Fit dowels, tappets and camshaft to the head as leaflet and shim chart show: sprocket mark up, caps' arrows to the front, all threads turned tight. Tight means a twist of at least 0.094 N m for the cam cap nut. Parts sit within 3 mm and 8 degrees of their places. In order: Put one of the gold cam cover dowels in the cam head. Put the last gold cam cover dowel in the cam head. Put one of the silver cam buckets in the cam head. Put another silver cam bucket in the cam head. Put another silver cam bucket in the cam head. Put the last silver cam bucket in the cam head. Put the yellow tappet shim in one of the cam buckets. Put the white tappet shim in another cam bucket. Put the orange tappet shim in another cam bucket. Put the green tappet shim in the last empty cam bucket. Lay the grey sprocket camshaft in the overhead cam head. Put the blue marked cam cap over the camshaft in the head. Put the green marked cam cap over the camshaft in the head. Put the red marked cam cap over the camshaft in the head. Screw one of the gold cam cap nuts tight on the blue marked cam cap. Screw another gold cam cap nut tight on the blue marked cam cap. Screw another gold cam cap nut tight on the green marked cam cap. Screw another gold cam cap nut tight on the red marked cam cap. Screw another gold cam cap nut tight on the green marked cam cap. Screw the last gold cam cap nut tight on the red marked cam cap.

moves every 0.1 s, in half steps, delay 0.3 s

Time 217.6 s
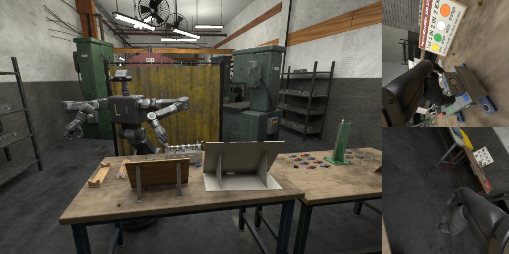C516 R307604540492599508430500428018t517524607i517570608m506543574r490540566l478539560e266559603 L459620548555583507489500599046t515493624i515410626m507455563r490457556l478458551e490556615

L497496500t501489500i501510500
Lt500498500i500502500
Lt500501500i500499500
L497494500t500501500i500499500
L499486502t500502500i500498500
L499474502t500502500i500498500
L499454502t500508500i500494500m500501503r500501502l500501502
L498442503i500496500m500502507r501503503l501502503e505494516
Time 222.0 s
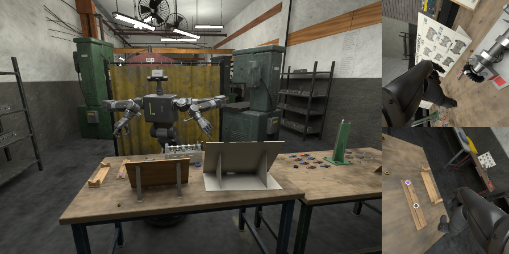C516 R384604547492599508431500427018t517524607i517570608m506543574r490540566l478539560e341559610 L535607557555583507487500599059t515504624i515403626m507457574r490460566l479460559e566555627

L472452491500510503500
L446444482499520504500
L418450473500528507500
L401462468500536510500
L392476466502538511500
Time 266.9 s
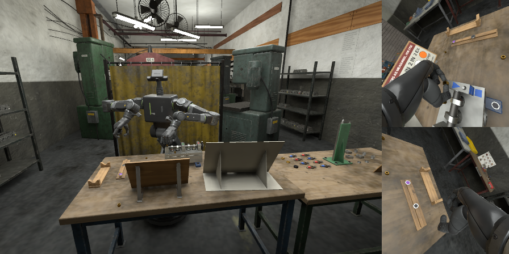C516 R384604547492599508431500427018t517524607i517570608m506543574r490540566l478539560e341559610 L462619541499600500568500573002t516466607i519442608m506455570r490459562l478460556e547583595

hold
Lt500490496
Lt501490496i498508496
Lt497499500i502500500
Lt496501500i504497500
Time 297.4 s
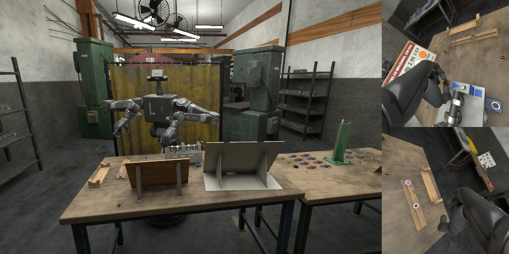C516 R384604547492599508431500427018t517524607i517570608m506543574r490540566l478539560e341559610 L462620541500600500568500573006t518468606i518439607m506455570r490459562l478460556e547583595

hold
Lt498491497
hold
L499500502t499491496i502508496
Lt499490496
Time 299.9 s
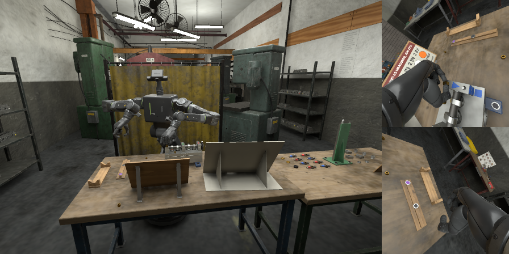C516 R384604547492599508431500427018t517524607i517570608m506543574r490540566l478539560e341559610 L461620541499600500568500573002t516466607i519443608m506455570r490459562l478460556e547584595

hold
Lt500489496
Lt497497500i502502500
Lt496499500i503500500
Lt496501499i504497499
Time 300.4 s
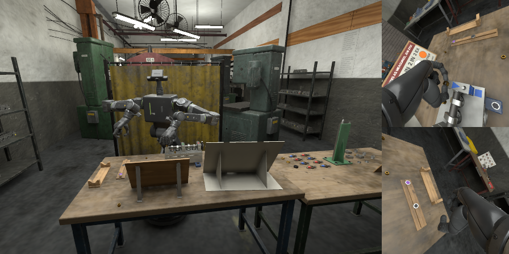C516 R384605547492599508431500427018t517524607i517570608m506543574r490540566l478539560e341559610 L461620541499600500568501573000t512465607i525444608m506455570r490459562l478460556e547583595

Lt499502499i502496499
Lt504503499i498495500
Lt508503500i493496501
Lt510503500i491497500
Lt508501500i493500500
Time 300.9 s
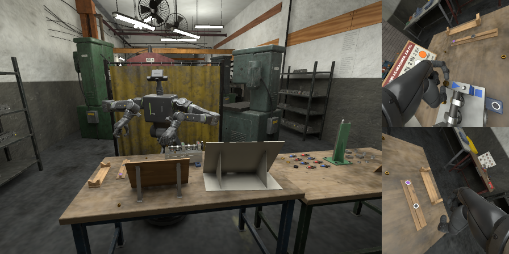C516 R384605547492599508431500427018t517524607i517570608m506543574r490540566l478539560e341559610 L461620540500600500568500573002t508465606i528442607m506455570r490459562l478460556e547584595

Lt504497499i497504499
Lt501493498i500508498
Lt500490497i501510497
Lt498491497
hold
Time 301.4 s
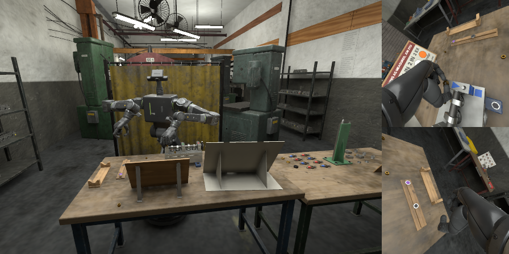C516 R384604547492599508431500427018t517524607i517570608m506543574r490540566l478539560e341559610 L462620541500600500568500573004t519467606i519441607m506455570r490459562l478460556e547584595

Li502509496
Lt499491496
Lt499490496i503509496
Lt499490496i503508496
Lt499489496
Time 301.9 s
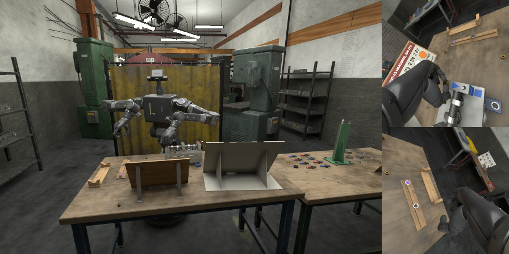C516 R384604547492599508431500427018t517524607i517570608m506543574r490540566l478539560e341559610 L461620541500600500568500573002t516466607i519443608m506455570r490459562l478460556e547584595

Li500509496
hold
Lt497499499i502501499
Lt496501499i503497499
hold
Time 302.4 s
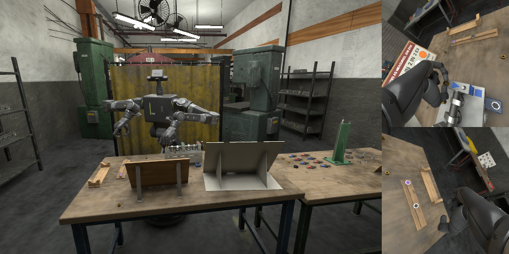C516 R384604547492599508431500427018t517524607i517570608m506543574r490540566l478539560e341559610 L462620541499600500568501573000t511464607i526445608m506455570r490459562l478460556e547583595

Lt501502500i500496500
Lt506503500i495495500
Lt510503500i491496500
Lt509502500i491497500
Lt505499500i495502500
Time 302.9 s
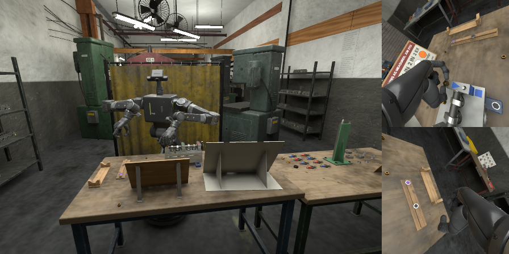C516 R384605547492599508431500427018t517524607i517570608m506543574r490540566l478539560e341559610 L461620540500600500568500573004t510466606i526440607m506455570r490459562l478460556e547584595

Lt502495499i499507499
Lt501491497i502511497
Lt499491497i502510497
hold
Lt499491497
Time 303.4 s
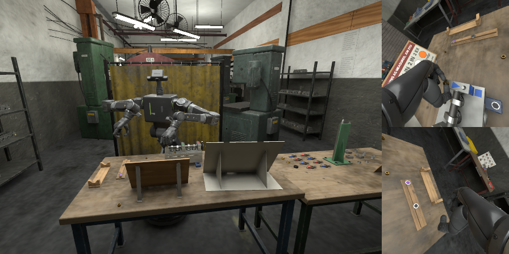C516 R384604547492599508431500427018t517524607i517570608m506543574r490540566l478539560e341559610 L462620541500600500568500573004t518467606i518442608m506455570r490459562l478460556e547584595

Lt499491496i502508496
Lt499491496
Lt499490496i502508496
hold
Lt500490497i500509496
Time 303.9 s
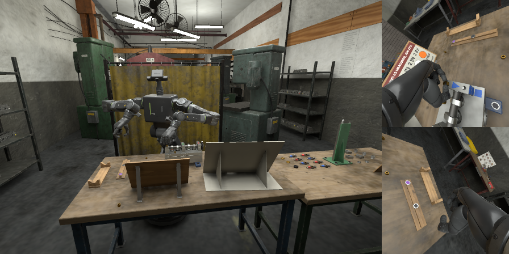C516 R384605547492599508431500427018t517524607i517570608m506543574r490540566l478539560e341559610 L461620541499600500568500573002t515466606i521443608m506455570r490459562l478460556e547583595

hold
Lt497498499i502502499
Lt495500499i503499499
Lt495501499i503497499
Lt499501500i502496500
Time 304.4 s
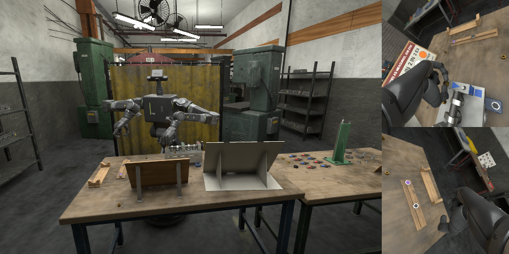C516 R384604547492599508431500427018t517524607i517570608m506543574r490540566l478539560e341559610 L461620541499600500568501573000t512465607i525445609m506455570r490459562l478460556e547583595

Lt504502500i497496500
Lt509503500i493496500
Lt511503500i491497500
Lt508501500i494500500
Lt503496499i497505499
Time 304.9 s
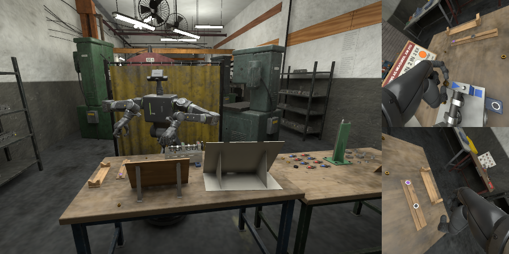C516 R384605547492599508431500427018t517524607i517570608m506543574r490540566l478539560e341559610 L461620540500600500568500573005t512467606i524439608m506455570r490459562l478460556e547584595

Lt501492497i501509497
Lt500490497i501510497
Lt499491497
Lt498491497i501508497
Lt498491496i502508496
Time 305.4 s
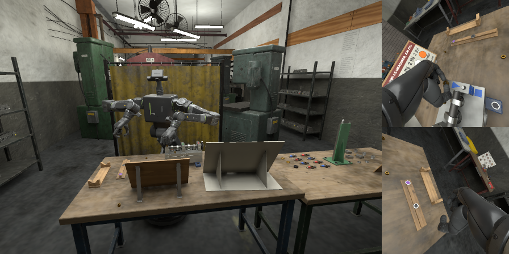C516 R384604547492599508431500427018t517524607i517570608m506543574r490540566l478539560e341559610 L462620541500600500568500573003t519467606i519442607m506455570r490459562l478460556e547584595

Lt498491496i503509496
Lt498490496
Lt498490496i502509496
Lt498489496i501509495
Li500509496
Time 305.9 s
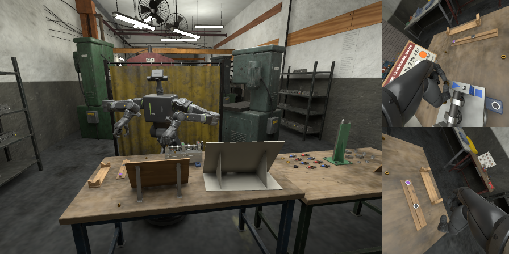C516 R384605547492599508431500427018t517524607i517570608m506543574r490540566l478539560e341559610 L462620540499600500568501573002t515466607i521442609m506455570r490459562l478460556e547583595

Li499509496
Lt497499499i503500499
L499500502t495501499i503497499
Lt497502499
Lt502502499i499496500
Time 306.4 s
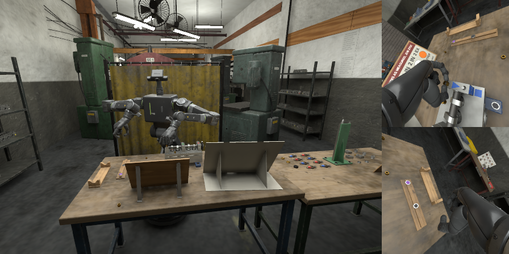C516 R384605547492599508431500427018t517524607i517570608m506543574r490540566l478539560e341559610 L461620541499600500568500573000t511464607i526445608m506455570r490459562l478460556e547583595

Lt507503499i494496500
Lt510503500i491496500
Lt508501500i492498500
Lt504498500i496503500
Lt502494498i500508498
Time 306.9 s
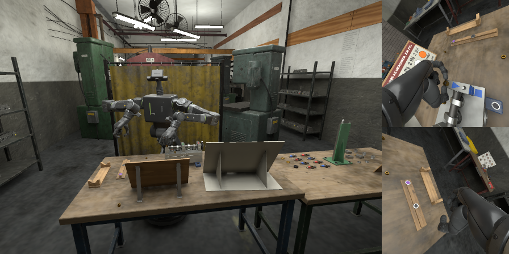C516 R384605547492599508431500427018t517524607i517570608m506543574r490540566l478539560e341559610 L461620540500600500568500573006t514468606i522439608m506455570r490459562l478460556e547584595

Lt501491497i502510497
Lt499491498i501509497
Lt499491497
Lt499491497i502508496
Lt499491496
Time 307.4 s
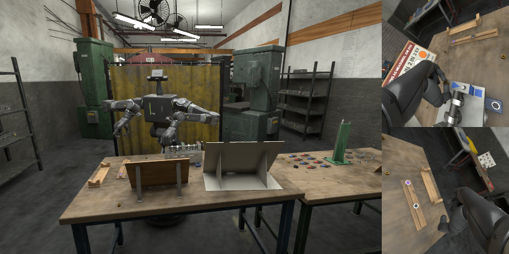C516 R384604547492599508431500427018t517524607i517570608m506543574r490540566l478539560e341559610 L462620540499600500568500573003t518467606i518442608m506455570r490459562l478460556e547583595

Lt498490496i503509496
Lt498490496
Lt498490496i502510495
Lt499489496
hold
Lt497498499i502501499
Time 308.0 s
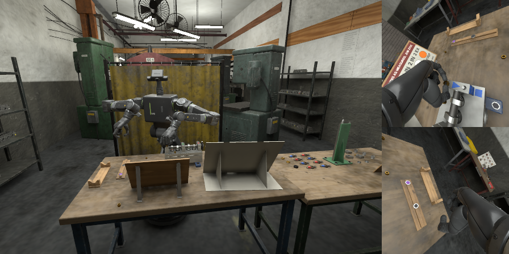C516 R384605547492599508431500427018t517524607i517570608m506543574r490540566l478539560e341559610 L462620540499600500568501573002t514466607i522442609m506455570r490459562l478460556e547583595

Lt495501499i503498500
Li503497500
Lt500502500i501496500
Lt505502500i496496500
Lt510503500i492496500
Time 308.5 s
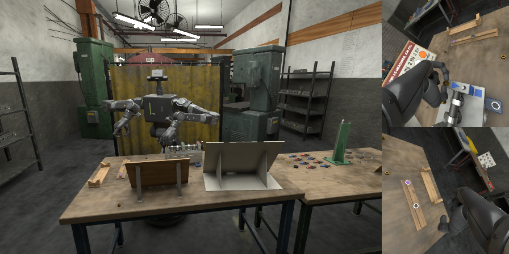C516 R384605547492599508431500427018t517524607i517570608m506543574r490540566l478539560e341559610 L462620540500600500568500573001t508465606i527444608m506455570r490459562l478460556e547584595

Lt510502500i491497500
Lt506500499i494501499
Lt502495498i498506498
Lt501492497i501510497
Lt499491497i502510497
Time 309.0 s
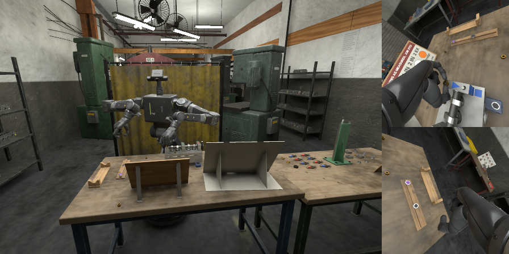C516 R384604547492599508431500427018t517524607i517570608m506543574r490540566l478539560e341559610 L462620541500600500568500573007t518469606i519438608m506455570r490459562l478460556e547584595

hold
Lt499491497
Lt499491496
Lt498490496i502509496
Lt498490496i503509496
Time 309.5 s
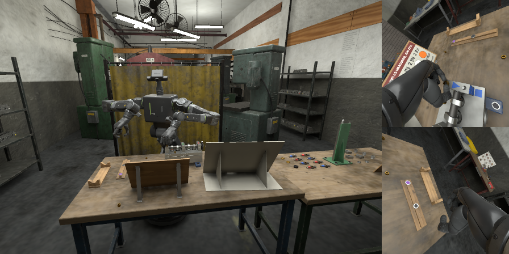C516 R384604547492599508431500427018t517524607i517570608m506543574r490540566l478539560e341559610 L462620540499600500568501573003t517467607i519442608m506455570r490459562l478460556e547583595

Lt497490496
Lt499489496i501510495
hold
Lt497497499i501501499
Lt495499499i501498500
Lt494501499i502496500
